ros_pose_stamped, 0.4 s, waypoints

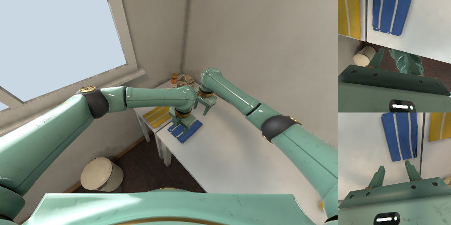R 520 -173 191, -1 -1 -100, 72 69 -1, 56. L 408 -55 190, 0 0 -100, -72 -69 0, 56. Base. Head 0 52. Camera 120 0 681, 61 0 -79, 0 -100 0
right_pose: {position: {x: 0.5201, y: -0.1733, z: 0.1908}, orientation: {x: -0.391, y: -0.921, z: 0.005, w: 0.002}}
right_gripper: {position: 0.0561}
left_pose: {position: {x: 0.4083, y: -0.0547, z: 0.1897}, orientation: {x: -0.920, y: 0.393, z: 0.001, w: 0.000}}
left_gripper: {position: 0.0563}
base: {forward: 0.0000, left: 0.0000, turn_left: 0.000}
head: {pan: 0.002, tilt: 0.908}

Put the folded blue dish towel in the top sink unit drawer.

right_pose: {position: {x: 0.5201, y: -0.1732, z: 0.1910}, orientation: {x: -0.397, y: -0.918, z: 0.002, w: 0.000}}
left_pose: {position: {x: 0.4077, y: -0.0544, z: 0.1897}, orientation: {x: -0.920, y: 0.393, z: 0.001, w: 0.002}}
base: {forward: 0.0075, left: -0.0056, turn_left: -0.027}
